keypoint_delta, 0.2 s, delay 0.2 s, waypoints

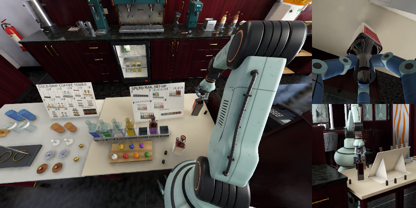R 332 560 524, 1 100 0, 5 0 100, 21, tips 0 -19 145, 17 10 145, -15 8 145. Base. Camera 1552, 0 77 63, 100 0 0

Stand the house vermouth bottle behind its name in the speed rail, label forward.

R450447454523500537505497506t500525485i469481476m531484477 B500500500
